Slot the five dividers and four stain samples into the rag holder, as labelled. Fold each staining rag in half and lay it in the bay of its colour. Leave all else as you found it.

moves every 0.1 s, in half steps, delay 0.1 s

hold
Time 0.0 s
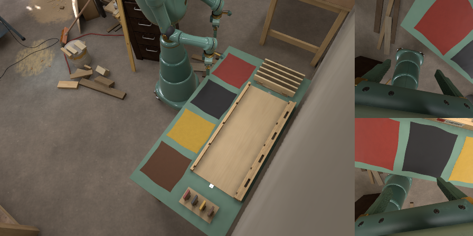C562 R516836520500600501481501402110e453786555 L532834599499600500481500402110e490780658

hold
Le515496512
hold
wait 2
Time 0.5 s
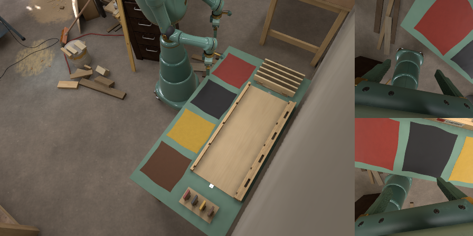C562 R516836520500600501481501402110e453785555 L532835599499600500481500402110e492780659

hold
B500500499
B501498494
B503495484
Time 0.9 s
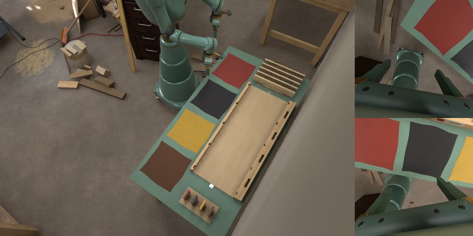C562 R515836519500600500480500402110e452785554 L532835598499600500480500402110e492780658

B505492473
B507489463
R499500497 B509485453
B511483444
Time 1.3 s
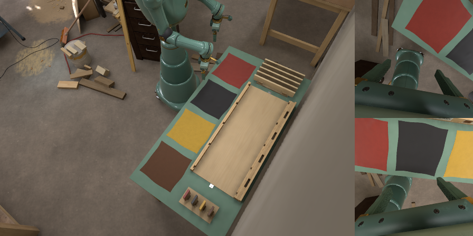C562 R508836510500600500472500404110e449785551 L532835587499600500472500404110e496780652

B512481436
B512479431
B513476425
B514475422
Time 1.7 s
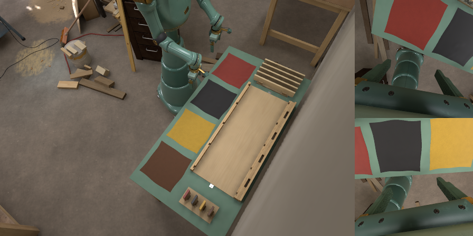C562 R486836488500600500451500413110e437785541 L526835558499600500451500413110e507780627

B514475420
B514475419
B514475421
B514476424
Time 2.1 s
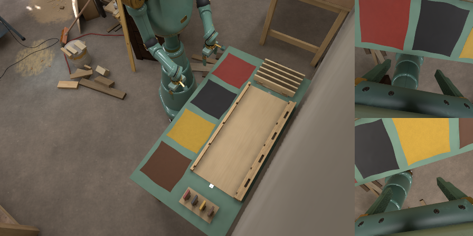C562 R457836470500600501432501427110e422785533 L513835529499600500432500427110e511780601

B513478428
B512480434
B511482441
B509484449
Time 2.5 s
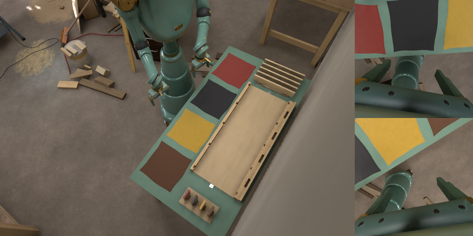C562 R431836461501600501419501442110e410785530 L498835507500600501418500442110e510780579

B508487458
L499498502 B506491469
B504494479
B502497491
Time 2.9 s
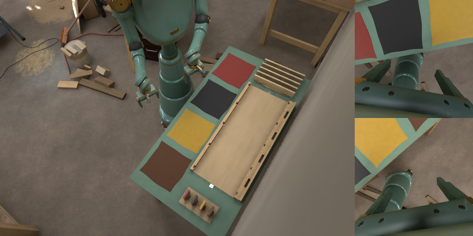C562 R417836459501600501413501451110e403785530 L488835498500600501413500451110e507780568

hold
hold
hold
hold
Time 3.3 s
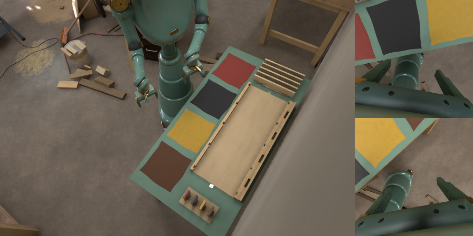C562 R417836459500600500413501451110e403785530 L488834498499600500413500451110e507780568

hold
B502500495
B506500484
B511500471
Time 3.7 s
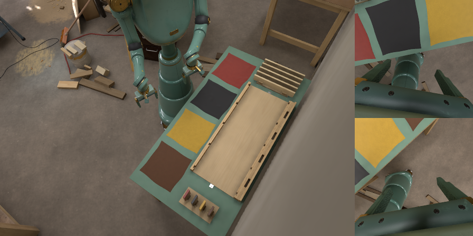C562 R415836459500600500412500453110e402785529 L487834497500600500412500453110e507780565

B516499459
B521499449
B524499439
B527498432
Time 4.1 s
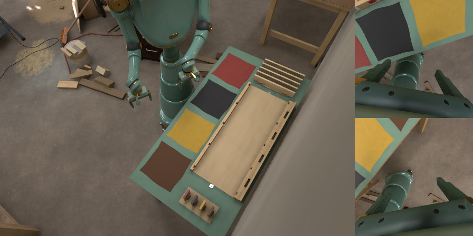C562 R402836457500600500406501466110e400785529 L479834483500600501406500466110e509780549

B529498427
B530498424
B530498424
B529498426
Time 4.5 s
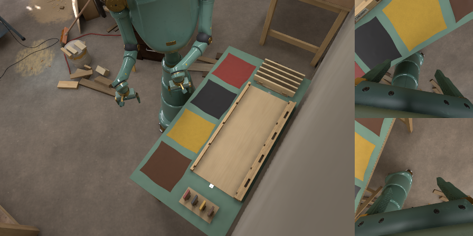C562 R382836458501600500401501488110e396785529 L463834467500600501401500488110e507780523

B527498431
B525498438
B521499447
B517499458
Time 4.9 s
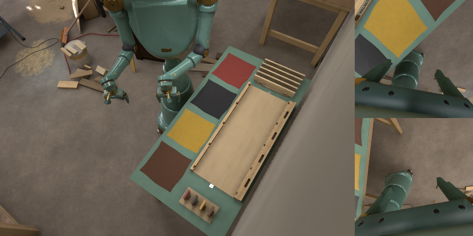C562 R366836462501600500400501507110e393785529 L446835456500600501400500507110e501780503

B512499470
B507500483
hold
hold
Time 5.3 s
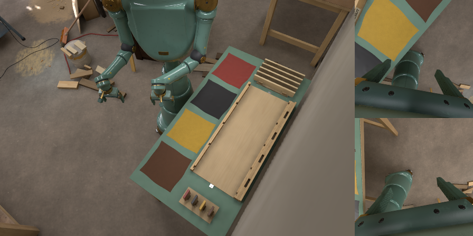C562 R361836464501600500401501513110e392785529 L441835453500600501401500513110e498780497

hold
hold
hold
L513496492500498500500
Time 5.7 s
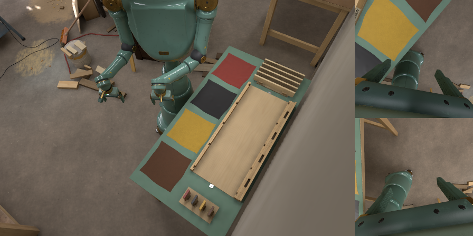C562 R361836464501600500401501513110e392785529 L441834453500600501401500513110e498780497

L530490481498496499500
L547484470497492497500
L561480458497490497500
L575478450495486496500
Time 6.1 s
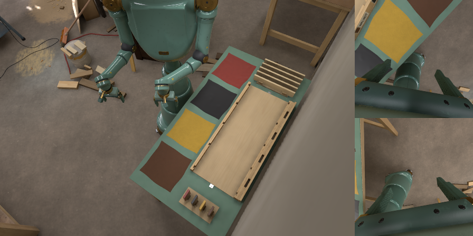C562 R361836464501600500401501513110e392785529 L450831447501600499400501508110e503780496

L584474447496486494500
L585474449496486494500
L585474449494486494500e542494483
L584474453494484494500e542492483
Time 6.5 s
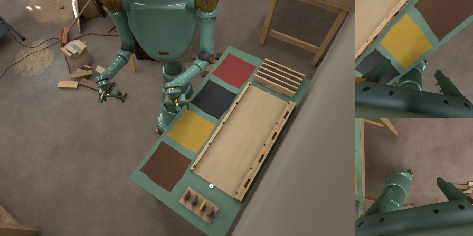C562 R361836464501600500401501513110e392785529 L468826435505600495400505497110e511779493

L583474455495484496500
L580474460495486496500
L577474461496486494500
L574476464496484494500
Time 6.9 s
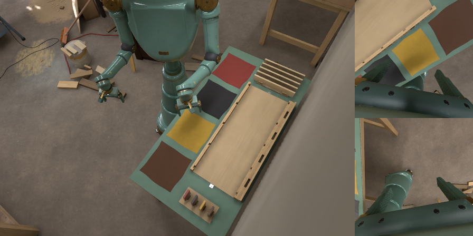C562 R361836464501600500401501513110e392785529 L486821426509599493401508485110e519777490

L573476468494484494500
L569476471494486494500
L568476475495486496500
L570478482495486496500
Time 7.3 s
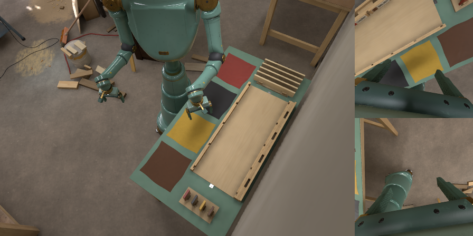C562 R361836464501600500401501513110e392785529 L501816420513599490404510474110e525776488

L572478487493486495500e542492502
L577478497493486495500
L582478507494488498500
L590478516494488498500
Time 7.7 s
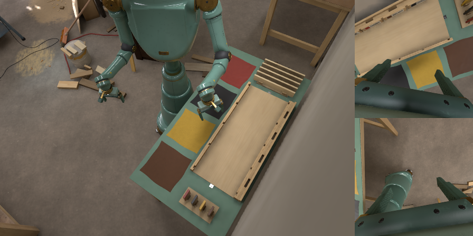C562 R361836464501600500401501513110e392785529 L515812418517598487407511465110e532775489

L591478523494486498500
L594478528494486498500
L594480535495486496500
L596480540495486496500
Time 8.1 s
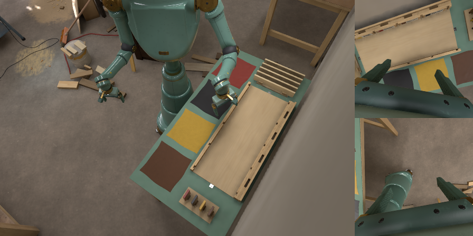C562 R361836464501600500401501513110e392785529 L538806424520597484412511454110e546774499

L597480544495486496500
L595480550494486498500
L594482554494486498500
L589482554495488496500
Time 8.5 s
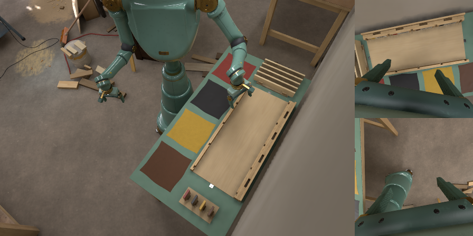C562 R361836464501600500401501513110e392785529 L559802435523596482417509445110e558770513

L586482557495488496500
L580484557495486496500
L575486558495486496492
L570486560496488499500
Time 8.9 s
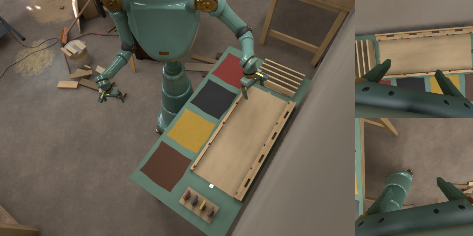C562 R361836464501600500401501513110e392785529 L574799445526594480422509438108e564767524

L564486560496490499490
L564488560496490499500
L563488562498490499490e492498552
L562488564498492499500e490498547
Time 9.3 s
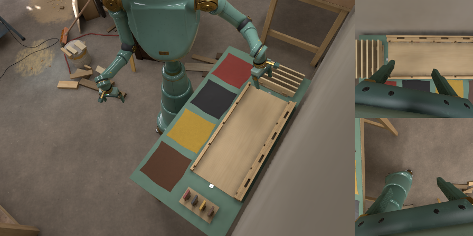C562 R361836464501600500401501513110e392785529 L588796459528594479427507432082e565765537

L562488564497492501490e488496547
L562488566497490501500
L563490568498490499490
L563490568498492499500
